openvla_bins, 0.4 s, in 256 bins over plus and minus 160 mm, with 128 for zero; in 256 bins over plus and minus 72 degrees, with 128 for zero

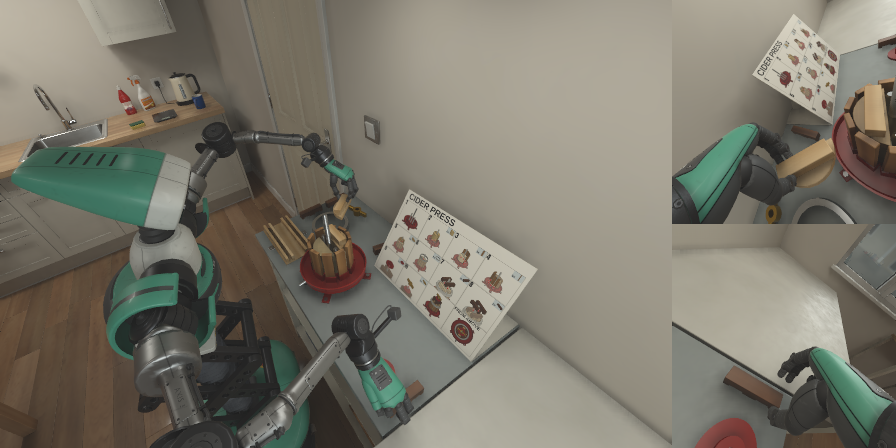R 132 402 700, 19 72 67, 51 51 -69, 44, tips 15 17 124, 24 76 125, 6 77 125, -10 40 66, -21 39 59. L 29 -97 1098, 9 81 58, -94 -12 31, 18, tips 15 -29 124, 24 -62 125, 6 -63 125, -10 -42 56, -22 -41 52. Base. Camera 831, -11 -76 -64

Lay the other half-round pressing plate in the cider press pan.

128 128 128 128 128 128 116 128 128 128 128 128 128 128 128 128 128 128 128 128 128 128 64 142 80 124 103 106 10 129 127 127 128 128 128 128 128 128 128 127 128 127 127 127 128 128 128
